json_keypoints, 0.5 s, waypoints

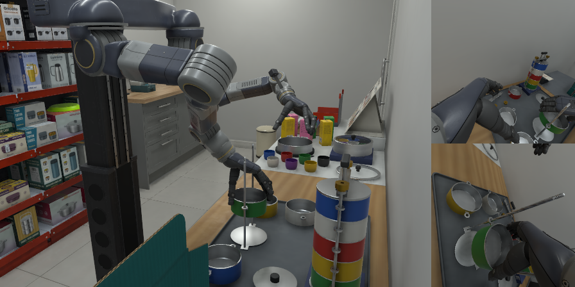R 379 -13 137, 18 -26 -95, 78 62 -2, 96, tips 15 -4 125, 21 111 121, 4 105 126, -12 103 122, -28 101 104. L 445 252 287, -9 -70 -70, -97 21 -9, 96, tips 15 12 123, 21 -106 124, 4 -106 125, -13 -107 122, -28 -104 102. Base. Camera 660 -882 575, -38 88 -29, 92 39 -2
{"right": {"points": [357.1, 18.7, 250.5, 333.7, -48.6, 137.9, 424.7, 23.2, 135.7], "thumb": [15.0, -3.9, 125.2], "index": [21.4, 110.9, 121.2], "middle": [3.8, 104.7, 125.6], "ring": [-12.4, 103.5, 121.7], "little": [-27.6, 100.6, 104.3]}, "left": {"points": [455.7, 336.0, 371.6, 388.8, 263.5, 282.0, 501.8, 239.5, 292.1], "thumb": [15.1, 12.0, 123.1], "index": [21.1, -105.7, 124.2], "middle": [4.0, -106.2, 125.3], "ring": [-12.5, -106.9, 121.5], "little": [-28.1, -104.4, 102.2]}, "base": [0.0, 0.0, 0.000]}

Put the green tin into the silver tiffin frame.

{"right": {"points": [354.9, 17.9, 176.8, 338.3, -45.3, 64.0, 418.4, 18.0, 62.9], "thumb": [16.1, 22.1, 127.2], "index": [19.7, 93.0, 126.2], "middle": [3.7, 96.7, 126.4], "little": [-28.0, 101.9, 103.5]}, "left": {"points": [455.9, 335.2, 372.1, 389.0, 263.5, 281.8, 502.0, 239.1, 292.1]}, "base": [0.6, -0.6, 0.000]}
